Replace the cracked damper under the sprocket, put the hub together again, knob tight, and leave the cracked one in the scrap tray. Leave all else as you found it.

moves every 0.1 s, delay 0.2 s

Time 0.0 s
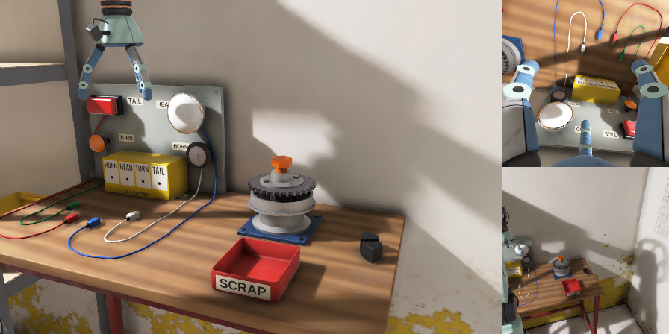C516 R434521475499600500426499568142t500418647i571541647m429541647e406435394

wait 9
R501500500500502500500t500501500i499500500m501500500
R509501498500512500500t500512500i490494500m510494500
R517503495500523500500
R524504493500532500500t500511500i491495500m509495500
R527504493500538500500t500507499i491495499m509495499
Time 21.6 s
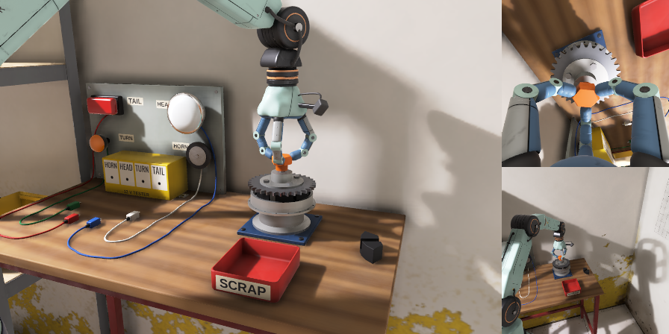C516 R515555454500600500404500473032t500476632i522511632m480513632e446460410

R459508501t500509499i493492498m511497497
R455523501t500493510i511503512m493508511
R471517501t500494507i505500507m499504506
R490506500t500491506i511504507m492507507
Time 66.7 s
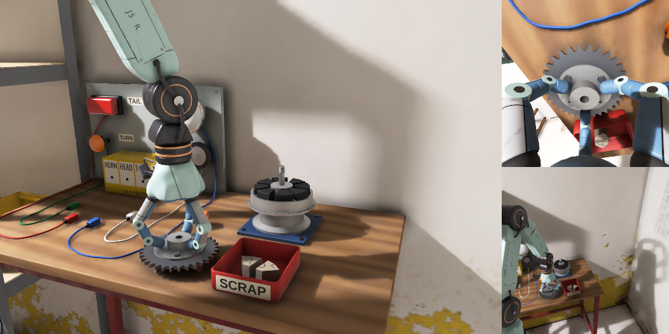C516 R469581418500600499596500529049t500467633i528516633m472516634e428443398

hold
Rt500507500i495497500m505497500
Rt500505497i494497496m506496496
Rt500513492i484491488m516491488
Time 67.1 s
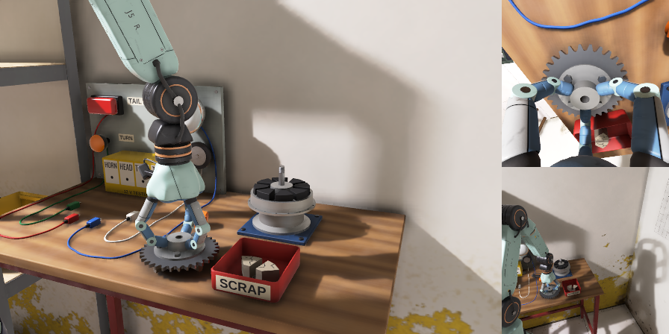C516 R469581418500600500596500529036t500474634i522513634m477514634e428443398

Rt500519487i476486479m524486480
Rt500521487i475485478m525485479
hold
hold
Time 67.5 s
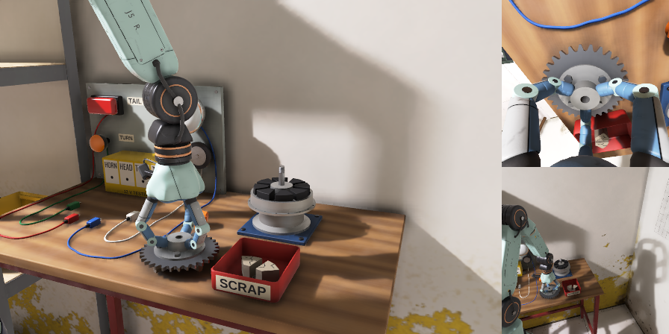C516 R469581418500600500596500530035t500475633i521513633m478514632e428443398

hold
R500493500
R501484500
R502472501500500500500
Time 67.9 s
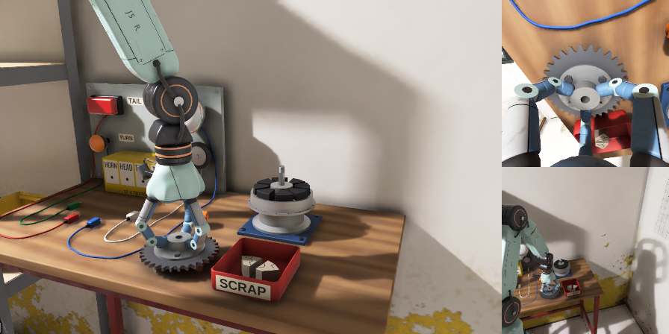C516 R469581418500600500596500530034t500475633i521513633m478514632e429443398

R505460504
R514460511500497500500
R524465519500494500500
R531472524500493500500
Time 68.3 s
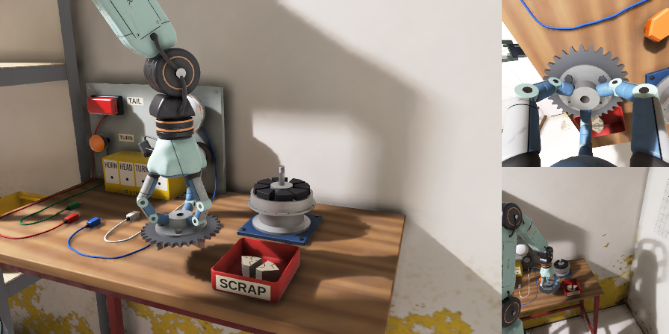C516 R471568419500600500595500530034t500475633i521513633m478514632e422439394

R534474526500493500500
R534476526500493500500
R534475526500493499500
R534475526500492499500
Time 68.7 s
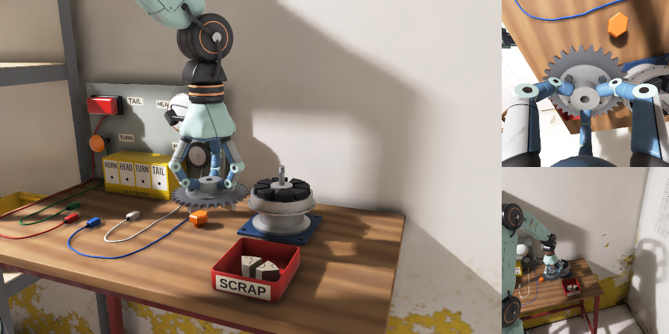C516 R484557430499600500592501540034t500475633i521513633m478514632e423440395

R534475526500492500500
R534475526500493500500t500521486i476484479m524485481
R534476526501493499500
R533477526501493499500
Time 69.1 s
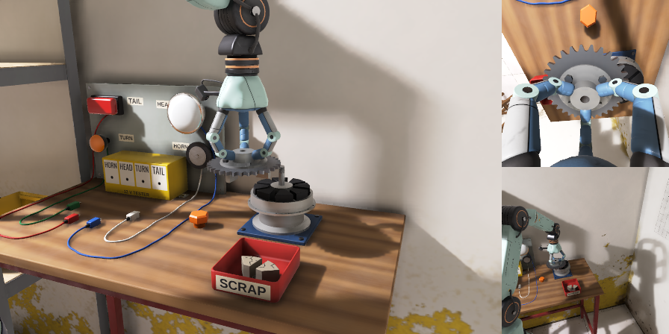C516 R499547441499600499586501550034t500475633i521513633m478514632e430445400

R532482524500493499500
R524501518500495499500
R515520512501497499500
R507525506
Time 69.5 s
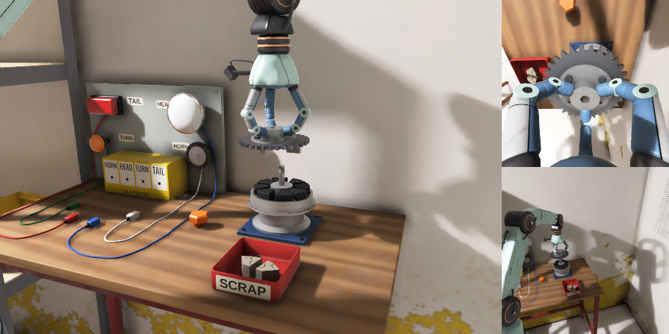C516 R513541452500600499580501559034t500475633i521513633m478514633e442455407

R502520502
R499511500500500500500
hold
R499498499
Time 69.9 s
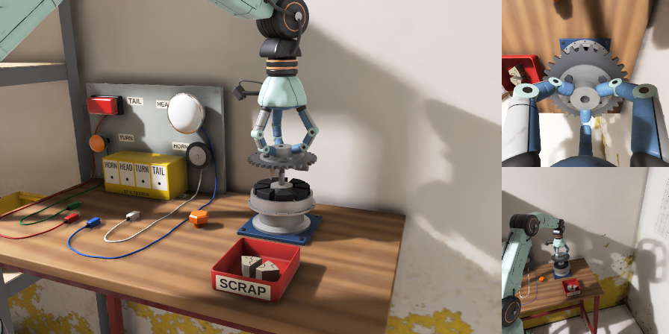C516 R515551454500600500580500560034t500475633i521513633m478514633e445458409

hold
hold
Rt500521485
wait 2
R500499500500499500500
R500501500
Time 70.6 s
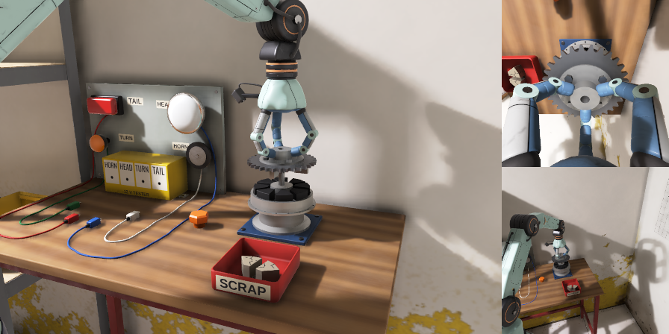C516 R515551454500600500580500560034t500475633i521513633m478514633e445459410

R499502500500498500500
R499503499
R500503499
R500503500
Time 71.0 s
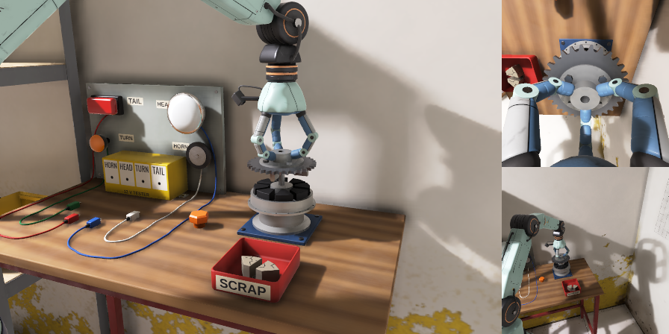C516 R515553454500600500578500562034t500475633i521513633m478514633e445459410

R500503500
R499503500500499500500
R499503500
R500502500
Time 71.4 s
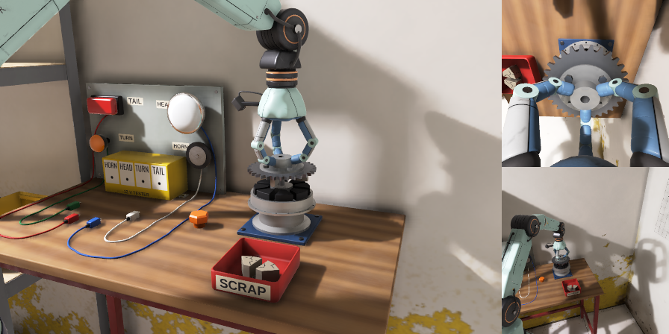C516 R515556454500600500578500562034t500475633i521513633m478514633e446460410

R500503500t500521484i477483479m524485482
R500505500
R500507499
R500505500
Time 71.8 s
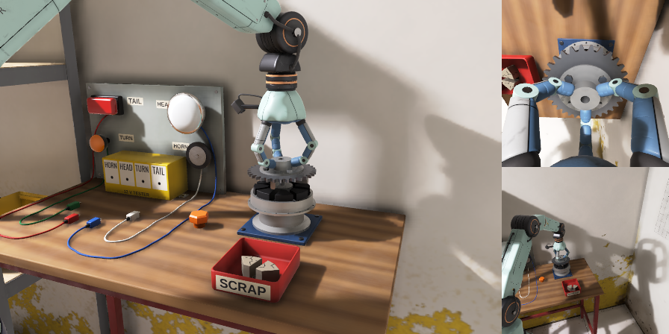C516 R515557454500600500578500563034t500475633i521513633m478514632e446460411

R499502500
R499502500
R499503500
R500503500
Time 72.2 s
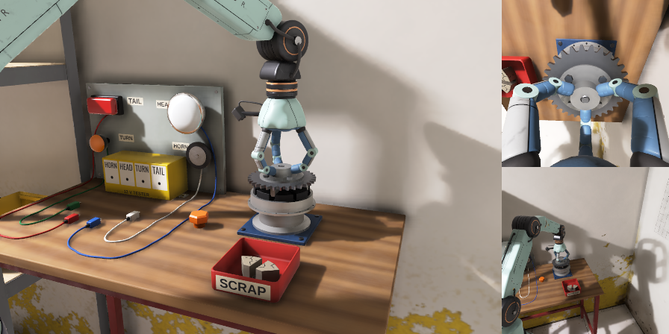C516 R515561454500600500578500563034t500475633i521513633m478514633e447461411

R500503500
R500503500
R499502500
R499502500
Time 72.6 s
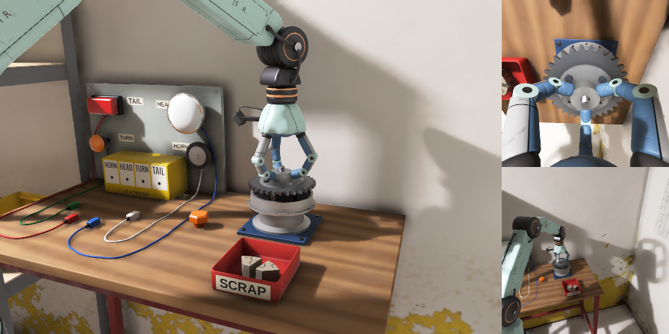C516 R515563454500600500578500563034t500475633i521513633m478514633e448462412

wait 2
R500503500t500511493i487490491m514491493
Rt500501500i499500500m501500500
R500502500t500498500i502501500m499501500
R499501500t500496500i504502500m497502500
Rt500491501i508504501m493504502
R500498500i508504501m493503503
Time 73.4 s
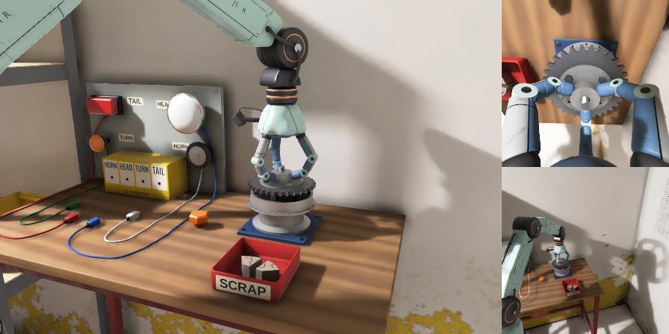C516 R515563454500600500578500563038t500474633i522514633m476515633e448463412

R500484499t500496501i507503501m495502502
R497472499500498500500i503501500m499499499
R486473500500488500500i500499500m501499498
R474484501500477500500
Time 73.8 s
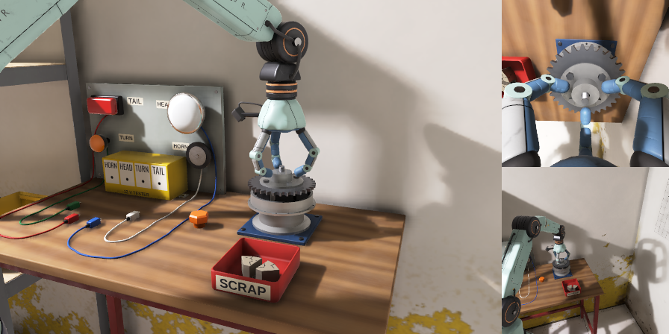C516 R515559454500600500578500563053t500466634i529518634m470518635e447461411

R466499501500470500500
R461511501500466500500
R459517501500465501500
R459518501499464501500
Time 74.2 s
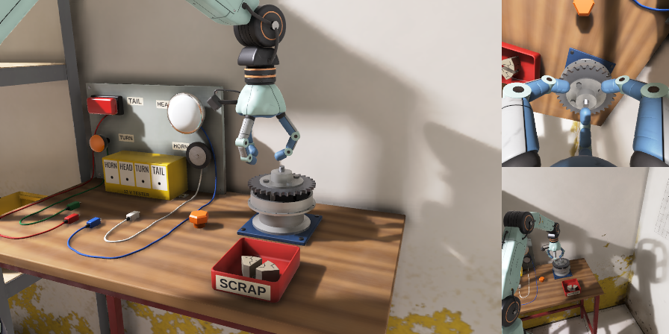C516 R503554454501600500551500586051t500467634i529517634m471517634e439454409

R459518501499463500500
R460517501500464500500
R461519501500465501500
R465521501500469501500
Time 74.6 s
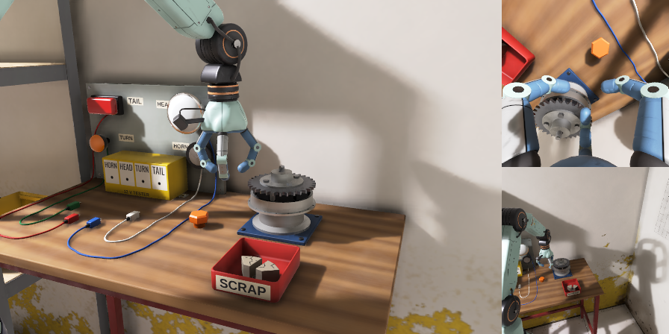C516 R485562455501600500499500600051t500467634i529517634m471517634e432449408

R477524501500479501500
R490524500500491500500
R497517500500497500500
hold
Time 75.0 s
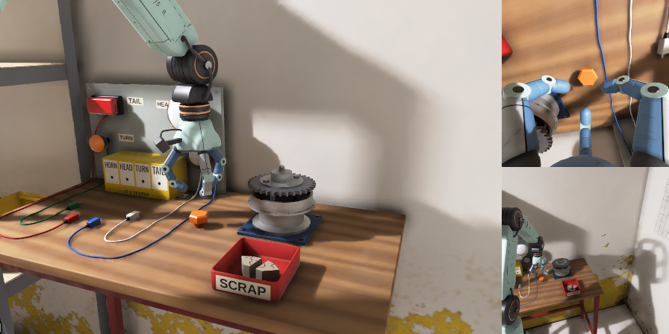C516 R473573455501600500461500592051t500467634i529517634m471517634e429448410

R500501500
R500500500
hold
hold
hold
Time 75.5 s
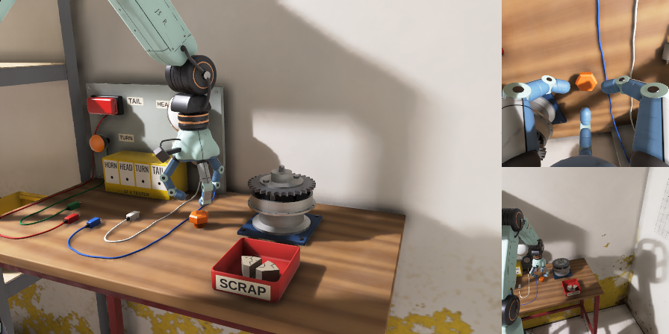C516 R473575455501600500460500592051t500467634i529517634m471517634e429449411

R500513501500498501500
R499525502500496501500
R500527502
R500520501
R500511500
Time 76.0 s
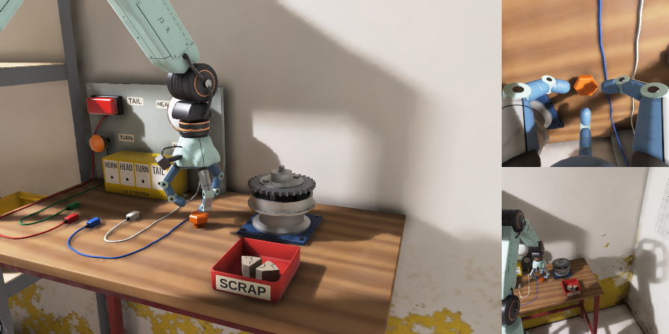C516 R473580455500600500458500591051t500467634i529517634m471517634e432452413

hold
hold
Rt500505499i494497499m506497499
Rt500511499i489494499m511494499
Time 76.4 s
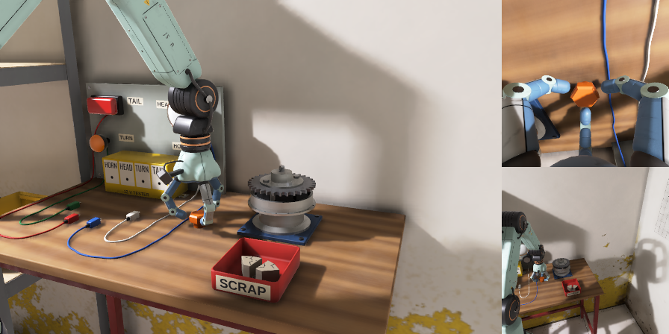C516 R472585455500600500457500590051t500467634i529517634m471517634e434454416

Rt500511499
Rm509494499
Rt500503499i499499499m501499499
Rt500510495i489493493m510494493
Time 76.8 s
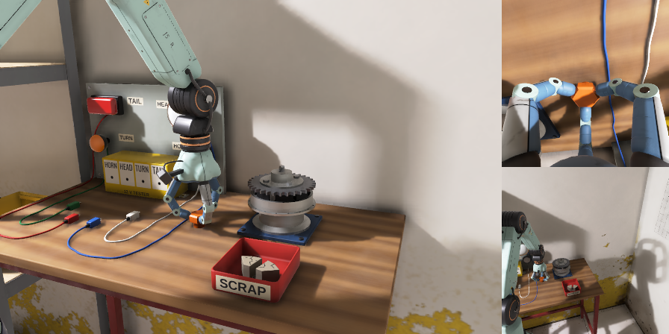C516 R472585455500600500457500590033t500476634i521513634m479512633e434454416

Rt500517489i480488484m519489485
Rt500522486i475485478m525485479
Ri476485479
Rt500520487i476485480
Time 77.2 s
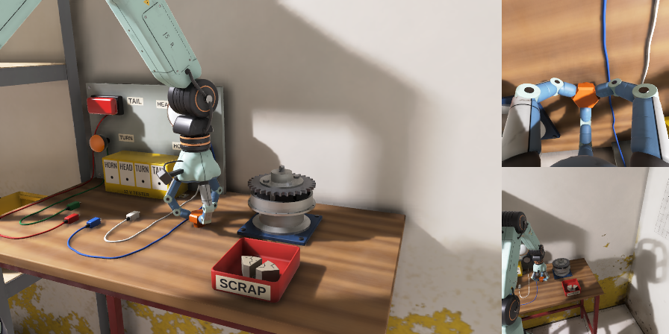C516 R472585455500600500457500590031t500477633i520512632m480512632e434454416

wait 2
R500486500
R501472500500499500500
R507462499500493500500
R516459499500486500500
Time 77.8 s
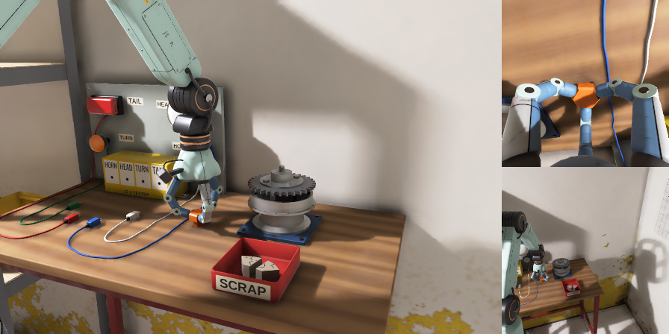C516 R473583456500600500457500590031t500478633i520512632m480512632e433453415

R526464499499479500500
R533471499499473500500
R535475498500470500500
R536476498500469500500
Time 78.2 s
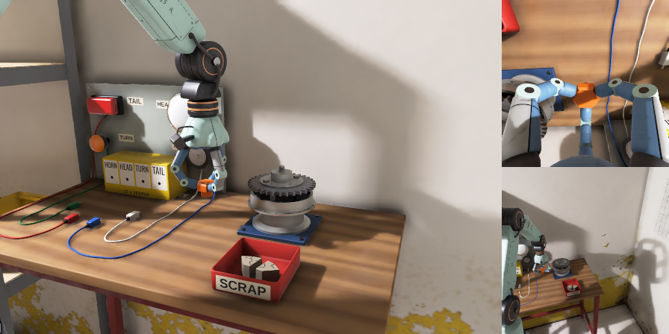C516 R481565455500600500436500577031t500478633i520512632m480512632e431448408

R536476499500469500500
R536476499500469500500
R535476498499470500500
R536476498499470499500
